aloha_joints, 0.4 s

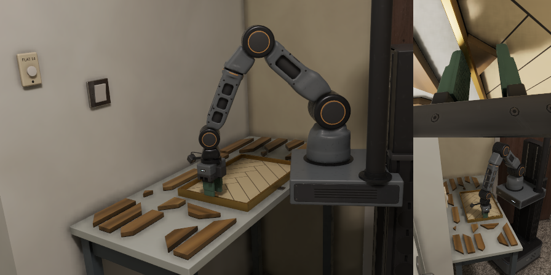R joints -11 37 119 0 23 34, 438 71 42, 0 0 -100, -40 -92 0, 33. Torso joints 533. Base. Camera 145 1382 602, 22 -94 -27, -98 -21 -7
[-0.185, 0.650, 2.084, 0.004, 0.409, 0.594, 0.36, 0.533, 0.000, 0.000, 0.000]

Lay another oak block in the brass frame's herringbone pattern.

[-0.186, 0.622, 2.083, 0.005, 0.437, 0.560, 0.62, 0.533, 0.000, 0.000, 0.000]
